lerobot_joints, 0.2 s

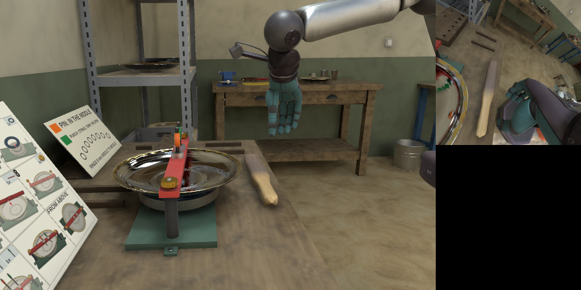R joints -4 34 7 70 -30 91 127, 583 -8 970, 9 11 -99, -37 -92 -13, 51, tips 15 14 124, 21 80 126, 4 80 125, -12 81 122, -28 83 109. Torso joints 569. Base. Camera 754 723 1147, -4 -96 -28, -100 5 -1
{"j1.pos": -3.9, "j2.pos": 34.4, "j3.pos": 7.5, "j4.pos": 69.5, "j5.pos": -29.8, "j6.pos": 91.5, "j7.pos": 126.9, "grip.pos": 54, "thumb_x.pos": 14.8, "thumb_y.pos": 13.5, "thumb_z.pos": 124.2, "index_x.pos": 20.8, "index_y.pos": 79.6, "index_z.pos": 125.5, "middle_x.pos": 4.1, "middle_y.pos": 80.5, "middle_z.pos": 125.3, "ring_x.pos": -12.3, "ring_y.pos": 81.5, "ring_z.pos": 122.0, "little_x.pos": -27.7, "little_y.pos": 82.9, "little_z.pos": 109.4, "t1.pos": 569.3, "forward.pos": 0.0, "left.pos": 0.0, "turn_left.pos": 0.0}

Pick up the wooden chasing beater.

{"j1.pos": -3.3, "j2.pos": 40.2, "j3.pos": 5.5, "j4.pos": 61.5, "j5.pos": -22.5, "j6.pos": 100.8, "j7.pos": 140.9, "grip.pos": 54, "thumb_x.pos": 14.9, "thumb_y.pos": 13.2, "thumb_z.pos": 124.2, "index_x.pos": 20.9, "index_y.pos": 78.7, "index_z.pos": 125.5, "middle_x.pos": 4.1, "middle_y.pos": 80.3, "middle_z.pos": 125.3, "ring_x.pos": -12.3, "ring_y.pos": 81.3, "ring_z.pos": 122.0, "little_x.pos": -27.7, "little_y.pos": 82.8, "little_z.pos": 109.4, "t1.pos": 569.3, "forward.pos": -0.1, "left.pos": 0.0, "turn_left.pos": 0.0}
